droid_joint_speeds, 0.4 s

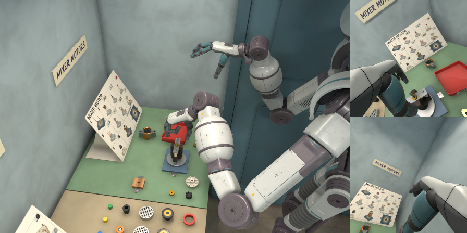R joints 39 5 -23 135 0 -89 24, 628 -8 423, 54 21 -81, 82 9 57, 119, tips 21 -14 152, 30 130 154, 6 130 154. L joints 37 40 -32 121 18 -100 61, 623 240 176, 0 0 -100, -92 -39 0, 45, tips 21 -14 153, 22 -103 154, 9 -55 92. Torso joints 556. Base. Camera 86 1158 1156, 40 -66 -63, -85 -52 1

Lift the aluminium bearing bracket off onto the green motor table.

[0.00, 0.00, 0.00, 0.00, 0.00, 0.00, 0.00, 0.00, 0.000, 0.000, 0.000, 0.000, 0.000, 0.000, 0.000, 0.000, 0.000, -0.14, 0.00, -0.04, -0.10, -0.11, 0.20, 0.02, 0.62, 0.000, 0.000, 0.000, 0.000, 0.000, 0.000, 0.000, 0.000, 0.000, 0.000, 0.000, 0.000, 0.000]
